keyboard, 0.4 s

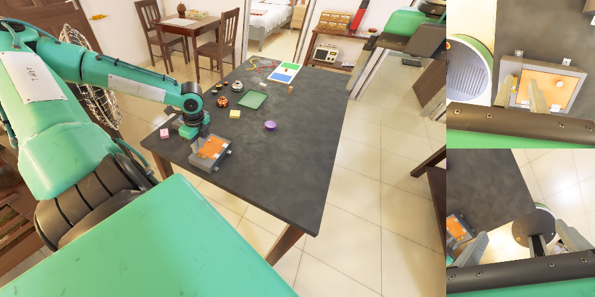R 299 172 297, 0 100 0, 69 0 -73, 110. L -93 485 464, 0 100 1, 52 -1 86, 26. Camera 554, 0 73 69, 100 0 0

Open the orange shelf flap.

L> d30 r2 w44
